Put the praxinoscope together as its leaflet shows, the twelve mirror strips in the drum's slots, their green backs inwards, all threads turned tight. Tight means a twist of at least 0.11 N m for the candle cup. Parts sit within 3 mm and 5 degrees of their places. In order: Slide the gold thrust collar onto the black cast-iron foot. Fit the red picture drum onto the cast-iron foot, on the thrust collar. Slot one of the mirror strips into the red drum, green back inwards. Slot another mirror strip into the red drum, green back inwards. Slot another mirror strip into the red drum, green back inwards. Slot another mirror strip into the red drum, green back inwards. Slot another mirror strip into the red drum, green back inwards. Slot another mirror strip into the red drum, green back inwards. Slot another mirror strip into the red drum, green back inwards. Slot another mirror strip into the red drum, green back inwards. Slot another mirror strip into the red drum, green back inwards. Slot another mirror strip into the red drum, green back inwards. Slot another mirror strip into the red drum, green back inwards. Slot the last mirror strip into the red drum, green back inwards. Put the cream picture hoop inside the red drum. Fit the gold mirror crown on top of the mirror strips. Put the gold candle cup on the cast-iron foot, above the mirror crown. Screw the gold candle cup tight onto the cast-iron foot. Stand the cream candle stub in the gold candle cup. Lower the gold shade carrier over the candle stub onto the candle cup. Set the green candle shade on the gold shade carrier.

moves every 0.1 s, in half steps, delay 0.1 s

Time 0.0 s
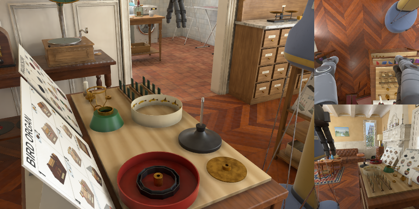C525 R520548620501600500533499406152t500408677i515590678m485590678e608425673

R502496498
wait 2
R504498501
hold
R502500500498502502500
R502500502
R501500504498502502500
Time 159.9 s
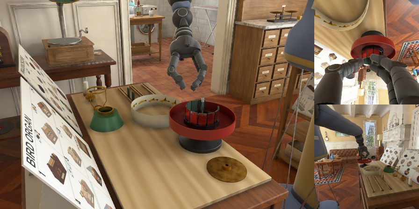C525 R520579465507573432600499509016t500480677i515519678m485519678e531503632

R429514576500486502500
R429514576502488502500
R430514574502488500500
R430512574502488500500
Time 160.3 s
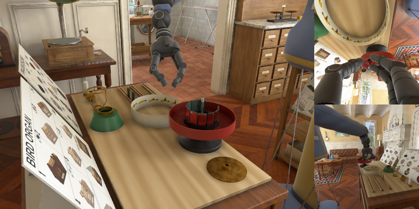C525 R505583482514573433598499519016t500480677i515519678m485519678e536503640

R432514575502486502500e509490514
R432512575502486502500e505486507
R430512574502488500500e500490500
R430514574502488500500e495490493
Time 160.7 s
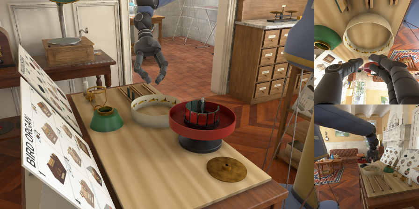C525 R489586498520573434596500529016t500480677i515519678m485519678e538500643

R430514574502486502500e489490487
R432512575502486502500e486488480
R432514573502488500500e480486471
R438524564502490500500
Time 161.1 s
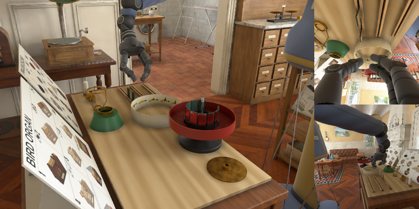C525 R472590517527573437592500539016t500480677i515519678m485519678e535498640

R452542551502490502500
R470560534
R486568515
R497562503502498500500
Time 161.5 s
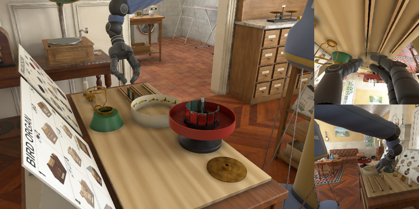C525 R464600525530573438590501544016t500480677i515519678m485519678e532500634

R504546499
R503524497
R504508499502502502500
hold
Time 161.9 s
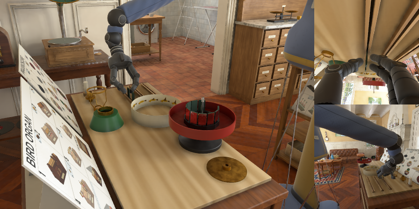C525 R464609526530573439590500544016t500480677i515519678m485519678e531503632

hold
hold
hold
Rt500505500i500496500m500495500
hold
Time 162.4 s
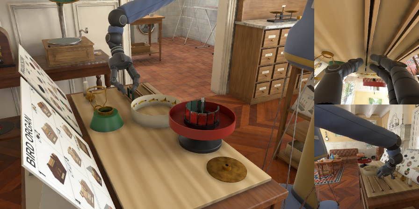C525 R464609526529573439590501544012t500482677i515517678m485517678e531503633

Rt500505500i500496500m500495500
Rt500505500i500496500m500495500
Rt500505500i500496500m500495500
Rt500505500i500496500m500495500
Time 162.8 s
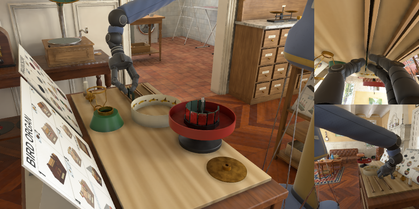C525 R464609526529573439590501544002t500487677i515513678m485512678e531503633

Rt500501500i500495500m500499500
Rt500506497i500496498m500495498
Rt500518491i500488494m500486493
Rt500528484i500481490m500478489
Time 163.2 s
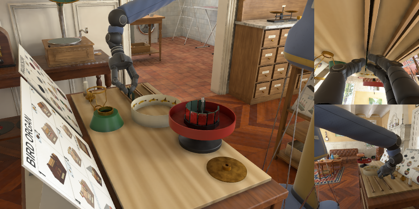C525 R464609526529573439590501544000t500489676i515511677m485510678e531503633

R502488498t500529483i500478489m500476488
R502474498t500529483
R505452497
R507430495i500478489
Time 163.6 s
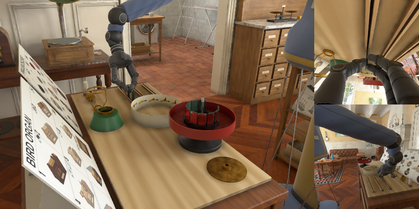C525 R464602525529573439590501544000t500490676i515511677m485510678e532501634

R518418484e504466509
R539420462498500498500e508474510
R561436440497498497500e506492512
R572456428495498497500e506504508
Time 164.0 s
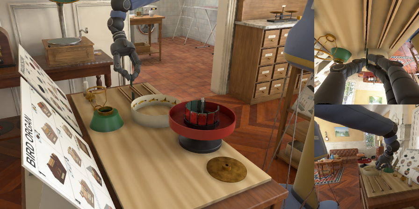C525 R471589518530573438590501544000t500490676i515511677m485510678e534496638

R574470425495498495500
R576474425495498495500
R577476423495500497500
R579476424493500496500
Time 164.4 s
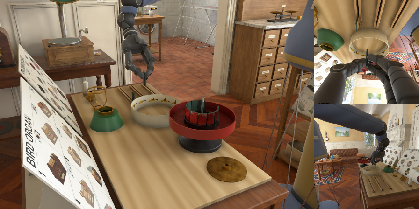C525 R487583502532570436590500544000t500490676i515511677m485510678e535498639

R579474424493500496500e499512496
R579476424495500497500
R577476423495498497500
R577478423495498497500
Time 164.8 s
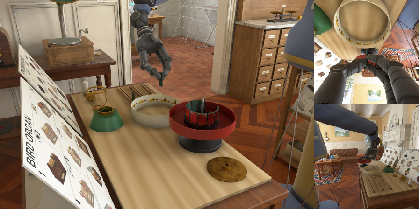C525 R504578485534567434589499545000t500490676i515511677m485510678e533500637

R577476423495500497500
R579476422493500496500
R579476424493500494500e483514474
R579476424
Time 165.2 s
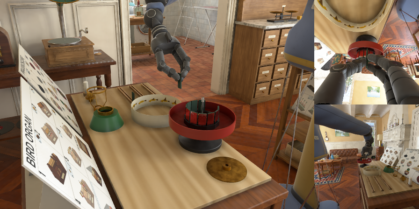C525 R522573467536563431589498545000t500490676i515511677m485510678e530503631

R577476423495500497500
R577476423495498497500
R574490428495498497500
R568512435495500497500e483524459
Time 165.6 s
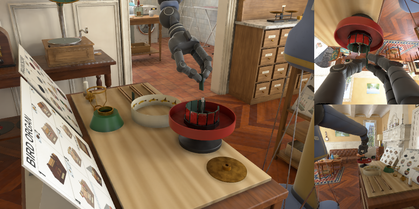C525 R536570453538561430589498546000t500490676i515511677m485510678e525507621

R547538453e490532471
R524558477e499540487
R510566494498500500500e503542497
R502550498
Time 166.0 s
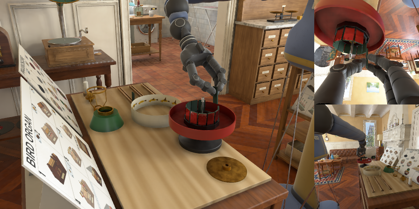C525 R543581446538559429589498546000t500490676i515511677m485510678e523513616

R502528500
R502510498
hold
hold
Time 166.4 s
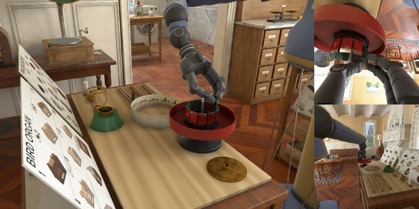C525 R543585446538559429589498546000t500490676i515511677m485510678e524516615

hold
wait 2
R502506498
R505512497498500502500
R505512495
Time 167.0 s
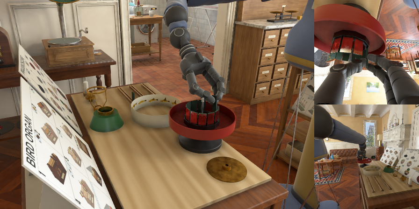C525 R543586446538559429589498546000t500490676i515511677m485510678e524517615

R505510495
R503508497
R502508498
R502504500
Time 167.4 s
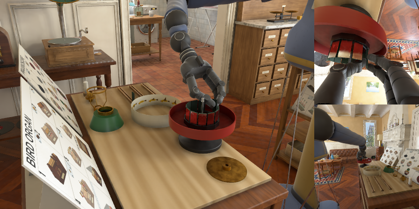C525 R543588445538558428589499546000t500490676i515511677m485510678e524518615

R502500502
R501496504502496502500
R502496502505492503500
R501498494513492505500
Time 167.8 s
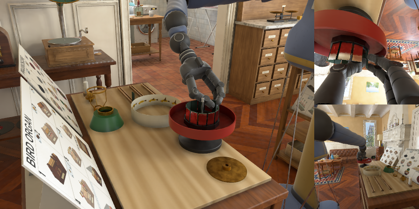C525 R543589446539559429588499548000t500490676i515511677m485510678e523517614

R505498489521492509500
R507498489522494511500
R506500491518498510500
R506504493513506507500t500527484i500477489
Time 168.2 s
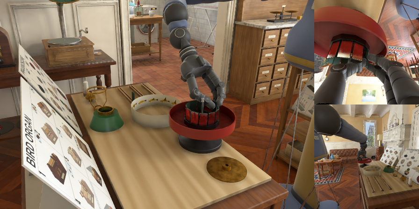C525 R543590445538570440586498551000t500490676i515511677m485510678e519510604

R508502492506514501500e500496500
R510502490502526500500
R513500487500536500500
R512498482500542502500
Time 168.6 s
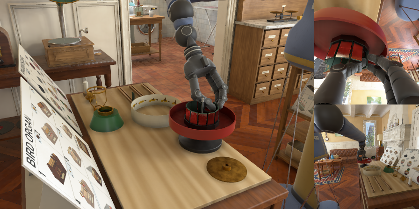C525 R544591443528573438592497539000t500490676i515510677m485510678e519511605

R510496482500544502500
R510496482498542500500
R510498482498540500500e500516492
R507498485500532502500e495504487
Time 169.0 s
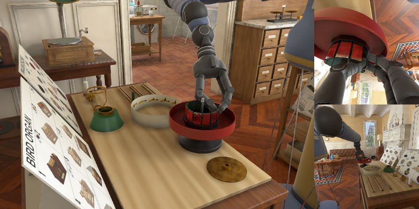C525 R545591439505573432600497505000t500490676i515510677m485510678e519515604

R505498489500524502500
R503498495500514500500
hold
R502496498500500502500
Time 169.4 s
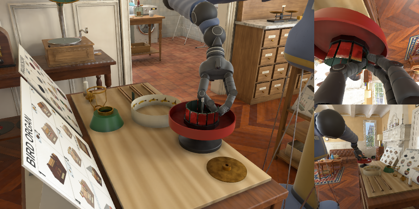C525 R545591438497573431600497493000t500490676i515510677m485510678e518515601

hold
hold
hold
Rt500514493i500488495m500488495
Rt500501500i500499500m500499500
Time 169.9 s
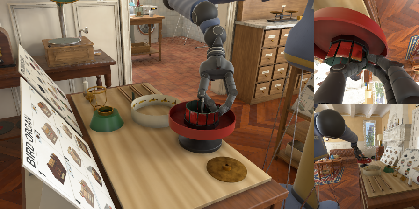C525 R545591438497573431600498493000t500490676i515511677m485510678e518515601

Rt500499500i500501500m500501500
Rt500498500i500503500m500503500
Rt500497499i500503499m500503499
Rt500493500i500507500m500507500
